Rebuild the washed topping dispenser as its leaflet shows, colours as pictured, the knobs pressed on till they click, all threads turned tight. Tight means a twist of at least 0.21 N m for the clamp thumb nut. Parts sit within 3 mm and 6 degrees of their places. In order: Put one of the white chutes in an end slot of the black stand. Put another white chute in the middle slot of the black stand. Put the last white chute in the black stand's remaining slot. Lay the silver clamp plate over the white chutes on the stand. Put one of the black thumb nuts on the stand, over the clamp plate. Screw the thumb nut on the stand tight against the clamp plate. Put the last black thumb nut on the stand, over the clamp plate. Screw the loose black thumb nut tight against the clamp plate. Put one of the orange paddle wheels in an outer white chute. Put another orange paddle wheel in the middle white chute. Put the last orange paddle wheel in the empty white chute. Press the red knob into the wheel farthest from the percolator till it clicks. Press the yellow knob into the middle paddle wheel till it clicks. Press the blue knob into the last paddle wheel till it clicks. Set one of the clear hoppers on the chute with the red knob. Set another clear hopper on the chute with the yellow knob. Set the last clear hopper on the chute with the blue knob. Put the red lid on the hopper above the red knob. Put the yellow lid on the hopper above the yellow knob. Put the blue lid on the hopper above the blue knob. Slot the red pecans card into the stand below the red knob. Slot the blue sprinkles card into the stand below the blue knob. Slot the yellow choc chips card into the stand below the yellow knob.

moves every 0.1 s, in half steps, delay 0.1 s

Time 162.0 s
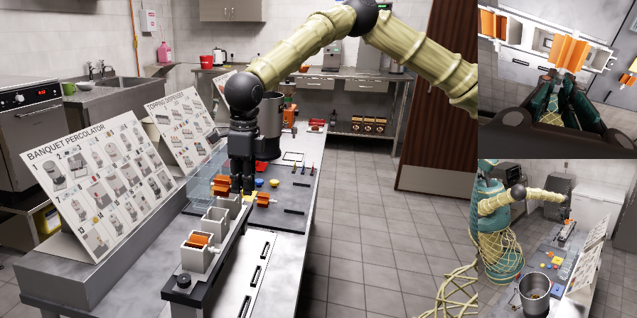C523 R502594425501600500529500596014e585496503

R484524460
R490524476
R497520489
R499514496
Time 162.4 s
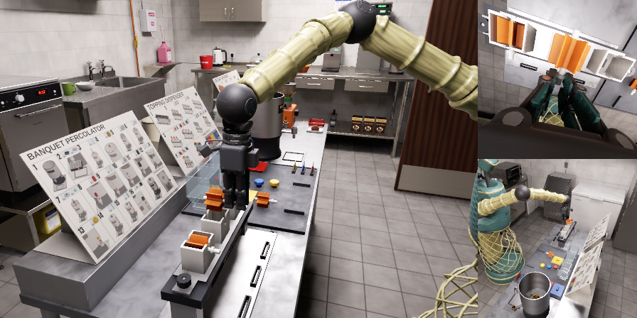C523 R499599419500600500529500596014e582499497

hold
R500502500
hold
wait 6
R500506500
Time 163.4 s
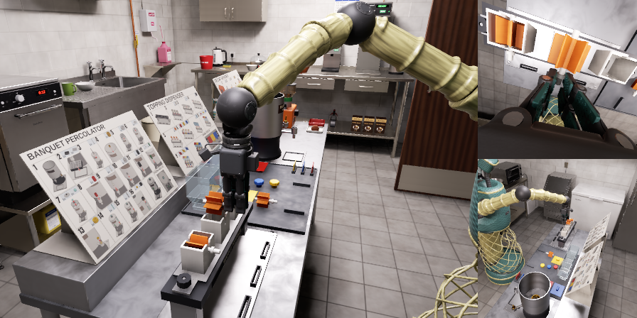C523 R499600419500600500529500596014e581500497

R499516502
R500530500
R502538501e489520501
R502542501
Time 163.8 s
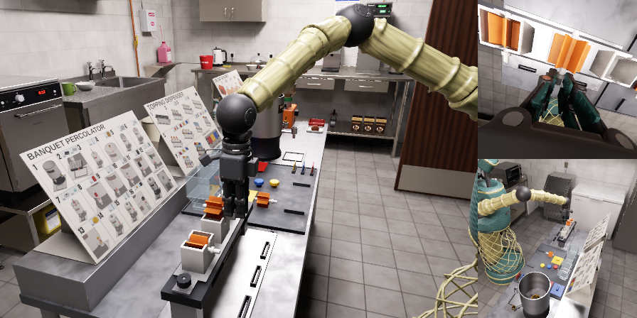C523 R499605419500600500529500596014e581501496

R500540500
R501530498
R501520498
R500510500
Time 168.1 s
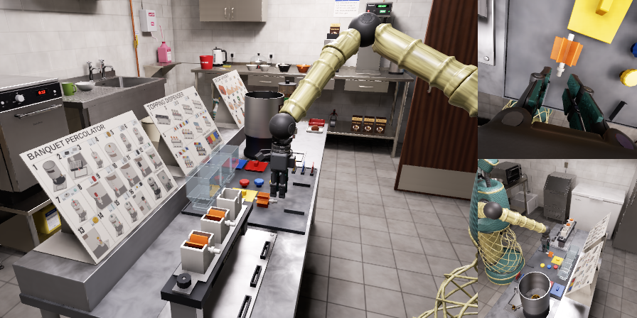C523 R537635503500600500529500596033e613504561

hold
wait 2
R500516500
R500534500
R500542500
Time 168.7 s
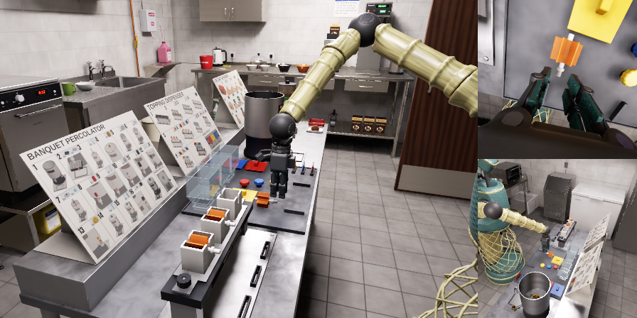C523 R537637503501600500529500596033e611506560

R500536500e486520498
R500524500e492516500
R500516500e494508498
R501508498e496504499
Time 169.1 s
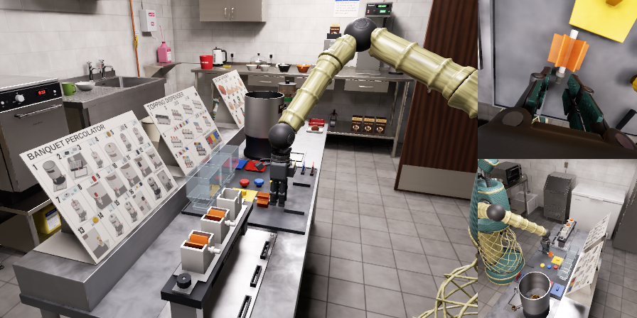C523 R537644503501600500529500596033e609509559

Re499502502
hold
R500498500500500500474
hold
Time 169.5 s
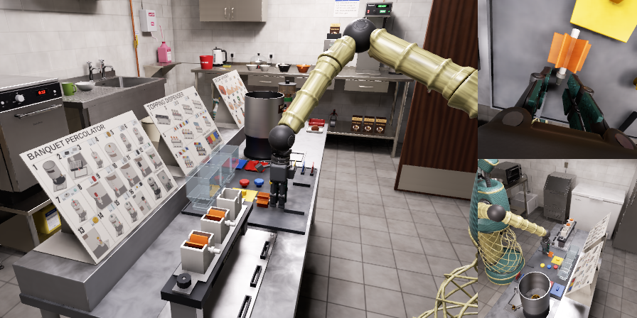C523 R537645503501600500529500596033e609509560

hold
hold
hold
hold
R501486498
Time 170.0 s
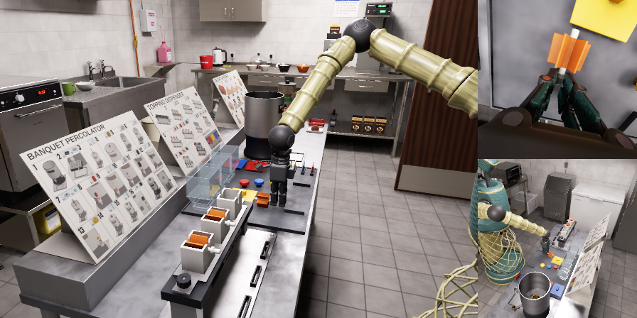C523 R537645503501600500529500596014e609509560

R499470498
R496450493
R494436486e517472498
R488422476e516466494
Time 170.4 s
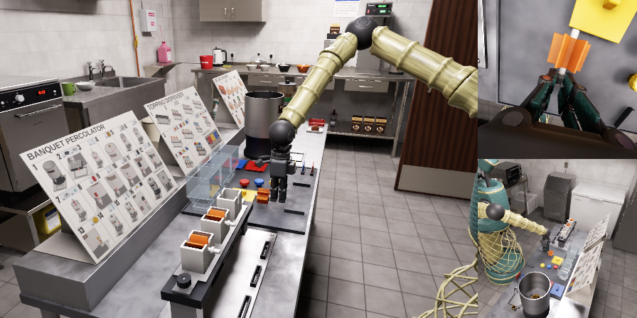C523 R536637502500600500529500596014e612504559

R483414464e511464484
R474414449e498462470
R469422438e486468461
R462430425e476472452
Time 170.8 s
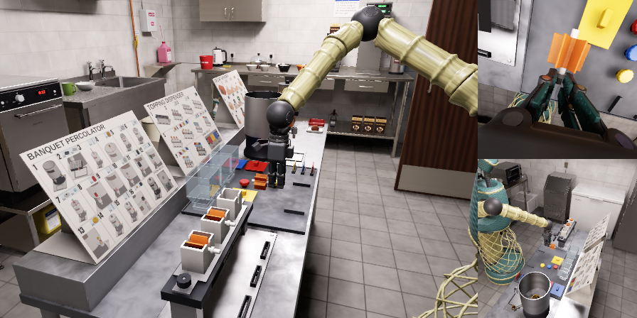C523 R532619493500600500529500596014e612496554

R458438418e468478443
R455444413e463482438
R456446411e462484436
R456448411e464486436
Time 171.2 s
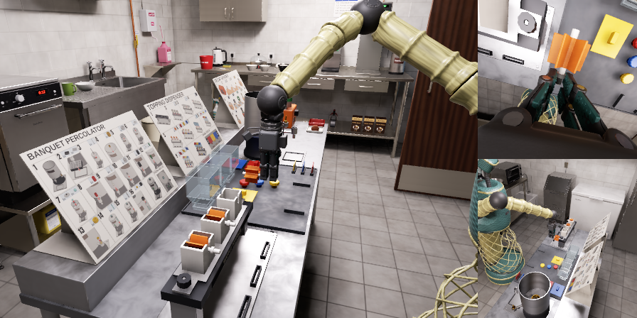C523 R523606476501600500529500596014e604492541

R456450411e464490434
R457462416e464496434
R460472420e465500439
R467488433e467506447
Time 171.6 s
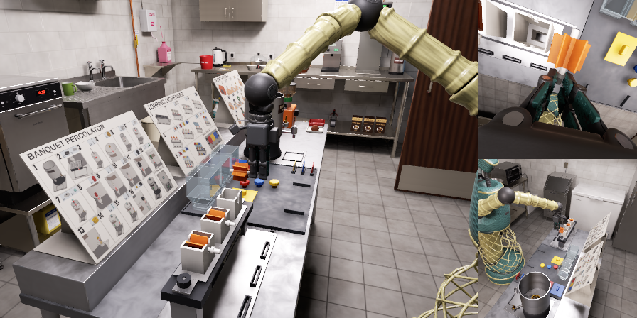C523 R513597457501600500529500596014e597491526

R473500447
R481512464
R488518476
R493518488
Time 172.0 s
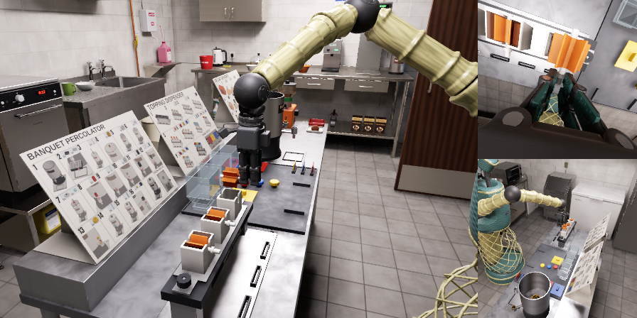C523 R508597447501600500529500596014e591493519

R497512495
R500506500
hold
hold
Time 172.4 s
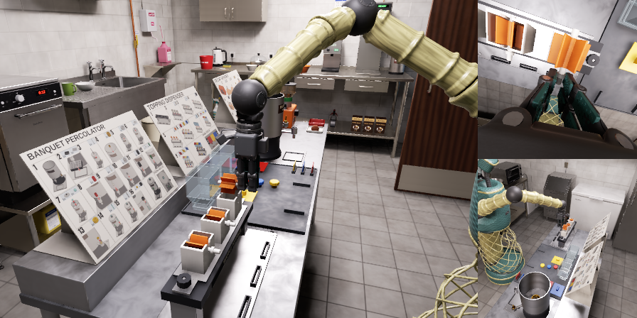C523 R507600446501600500529500596014e591494518

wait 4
R500506500
R501516498
R501530498
R500538500e487522501
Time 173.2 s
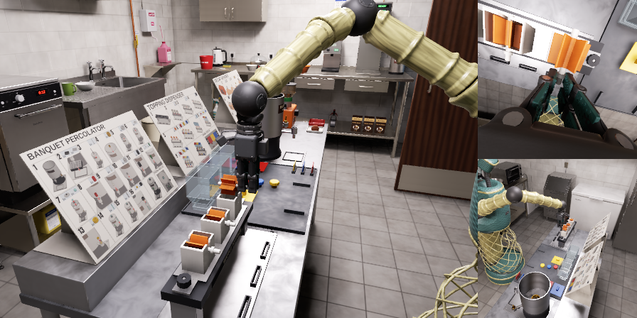C523 R508601446501600500529500596014e590494518

R500542500
R500538500
R502530499
R502520499
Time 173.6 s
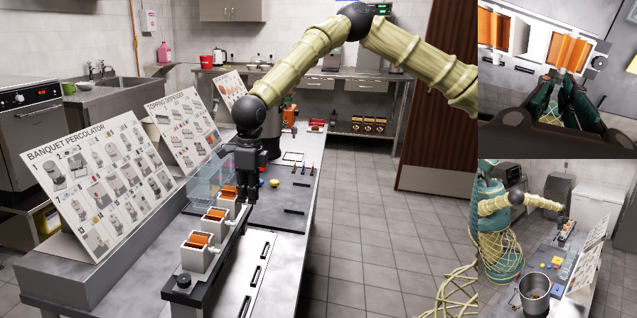C523 R507611446501600500529500596014e587499517

R500510500
R500504500
hold
hold
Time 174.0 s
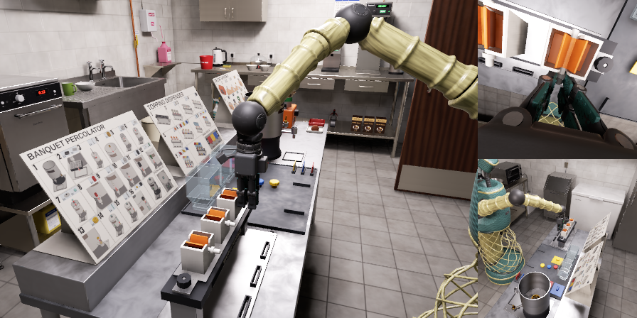C523 R508613446500600500529500596014e587499517

R500500500500500500513
hold
hold
hold
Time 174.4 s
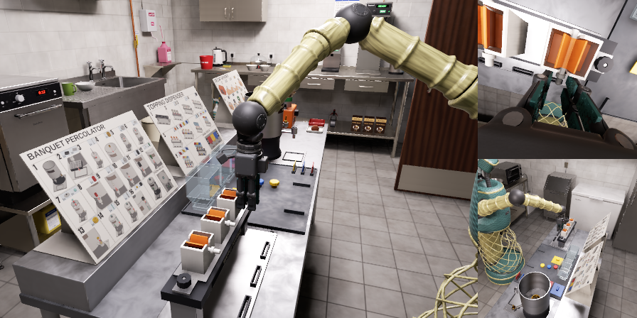C523 R508613446500600500529500596028e587500517

hold
hold
R501486498
R501470498e507492506
R502452501
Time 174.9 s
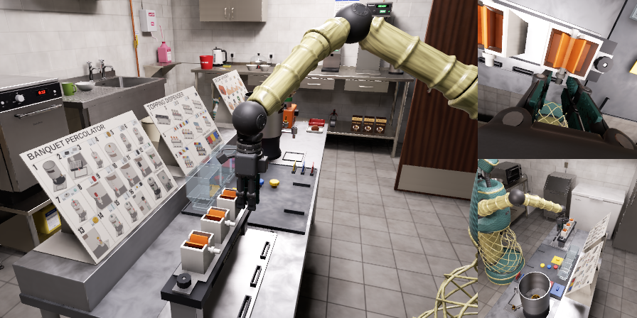C523 R507611446500600500529500596028e588498517

R500442506500498500500
R501436519499496502500
R503442536499494502500e528476533
R504460555501490504500e530486548
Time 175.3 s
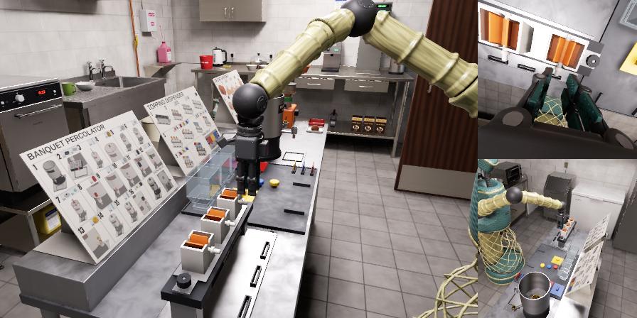C523 R508599449499600500527500596028e593493522

R502478569500488506500e532494557
R504504582500486508500e534504565
R503520594499484510500e536512572
R506532601499482510500e538516575
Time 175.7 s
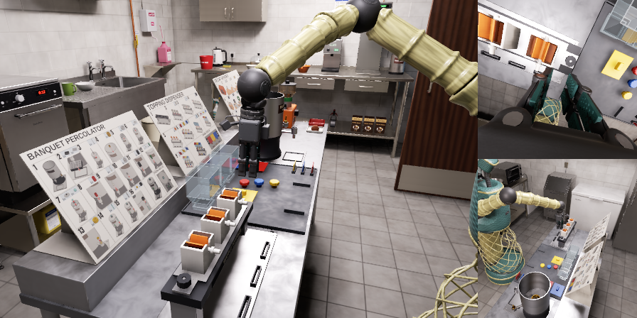C523 R508596464494600499518502598028e600493536

R506534601501482511524e537522577
R506536599501482511500e538526575
R506536599501482511500e541528571
R504536599499482510500e543530570
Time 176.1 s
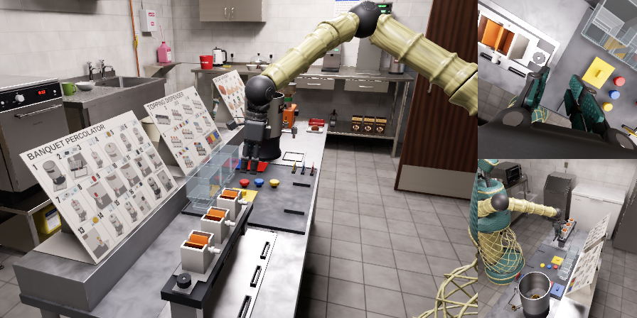C523 R509603484487599498506503600050e607497548

R506536599499484510500e543534570
R506534601501484511500e546536568
R506534601501482511500e547538565
R506536601501482511500e546540560
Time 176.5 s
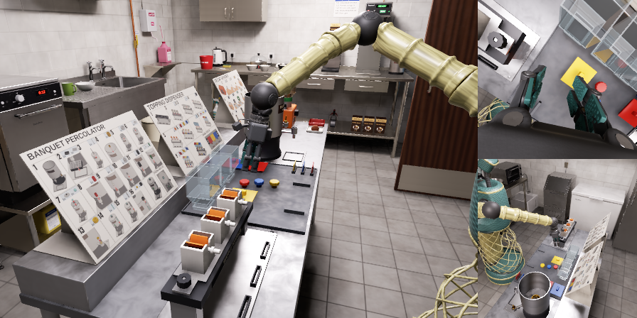C523 R510612508479598495491503600052e619506567

R504536599501482511500e548542559
R505536597499484510500e549546557
R505540597499484510500e547550554
R505544586501486511500e540546544
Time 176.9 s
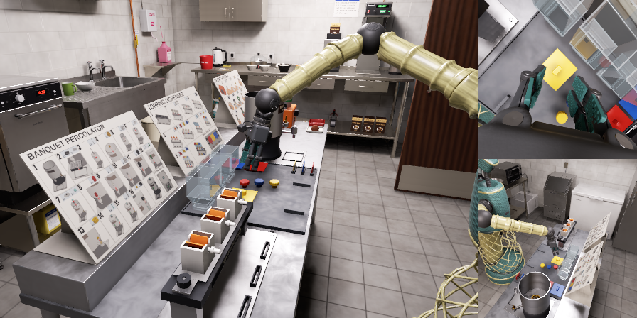C523 R511620529473596492478502597052e629516579

R505548572502488509500e530544535
R502546552500490506500
R502546538501492504500
R502540521
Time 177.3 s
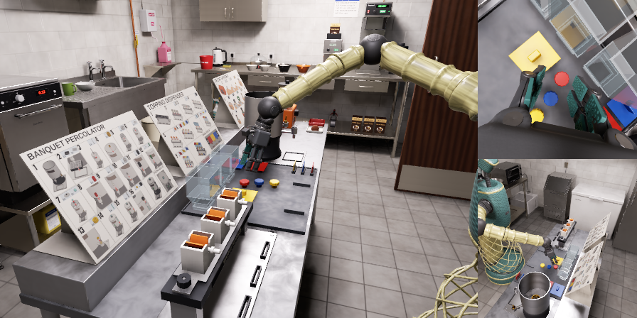C523 R512630544469594489469501595052e633525585

R502532509
R499518502
R500510500
R501504498
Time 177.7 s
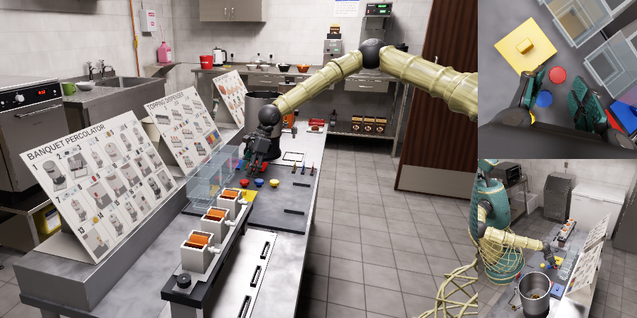C523 R512636546468594489468500595052e632527585

hold
hold
hold
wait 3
R493514496
